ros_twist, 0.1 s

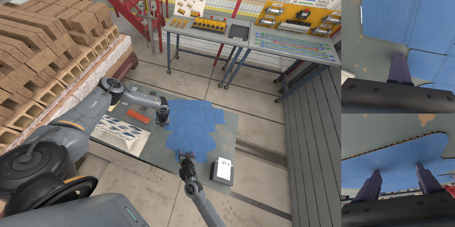R 401 60 21, 56 33 -76, -51 86 0, 72. L 442 328 12, -2 3 -100, 63 -78 -4, 0. Base. Head 41 62. Camera 209 43 893, 35 31 -88, 66 -75 0

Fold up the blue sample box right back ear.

right_twist: {linear: {x: 0.000, y: 0.000, z: 0.000}, angular: {x: 0.00, y: 0.00, z: 0.00}}
right_gripper: {position: 0.072}
left_twist: {linear: {x: 0.017, y: -0.023, z: -0.003}, angular: {x: 0.00, y: 0.00, z: 0.00}}
left_gripper: {position: 0.000}
cmd_vel: {linear: {x: 0.000, y: 0.000}, angular: {z: 0.00}}
head: {pan: 0.00, tilt: 0.00}
